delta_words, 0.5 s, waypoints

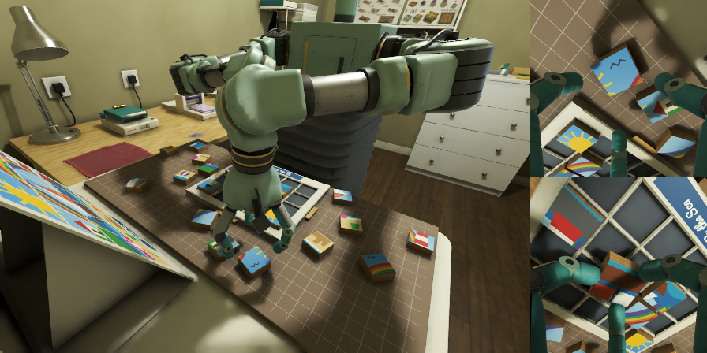R -16 309 547, 1 100 1, 93 -1 -38, 43, tips 0 -28 134, 28 13 134, -27 13 134. L -10 316 311, 1 100 1, -77 2 -63, 80, tips 0 48 147, 41 -23 146, -42 -24 147. Base. Camera 377, 2 52 86, 100 -4 0

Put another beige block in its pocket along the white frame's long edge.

R right 29 down 10 near 12 cw 13 close 15t500502499i486498494m513498494 L right 5 down 8 near 23 cw 1 open 1t500500500i501499500m500500500 B500500500
